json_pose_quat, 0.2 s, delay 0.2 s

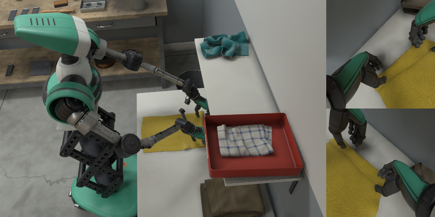R 582 -94 811, -6 9 -99, 99 11 -5, 28, tips 15 25 124, 21 68 125, 4 68 125, -12 69 122, -27 71 110. L 625 60 818, -9 -8 -99, -95 31 6, 28, tips 15 -25 124, 21 -68 125, 4 -68 125, -13 -69 121, -27 -71 109. Base. Camera 393 -1133 2241, 1 67 -74, 100 -7 -6
{"right": {"position": [0.582, -0.094, 0.811], "rotation": [0.053, -0.668, -0.742, -0.013], "gripper": 0.028, "thumb": [0.015, 0.025, 0.124], "index": [0.021, 0.068, 0.125], "middle": [0.004, 0.068, 0.125], "ring": [-0.012, 0.069, 0.122], "little": [-0.027, 0.071, 0.110]}, "left": {"position": [0.625, 0.060, 0.818], "rotation": [0.062, 0.589, -0.806, 0.006], "gripper": 0.028, "thumb": [0.015, -0.025, 0.124], "index": [0.021, -0.068, 0.125], "middle": [0.004, -0.068, 0.125], "ring": [-0.013, -0.069, 0.121], "little": [-0.027, -0.071, 0.109]}, "base": [0.000, 0.000, 0.000]}

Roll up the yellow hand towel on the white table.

{"right": {"position": [0.592, -0.095, 0.809], "ring": [-0.013, 0.069, 0.122]}, "left": {"position": [0.625, 0.061, 0.818], "thumb": [0.015, -0.024, 0.124], "index": [0.021, -0.069, 0.126]}}
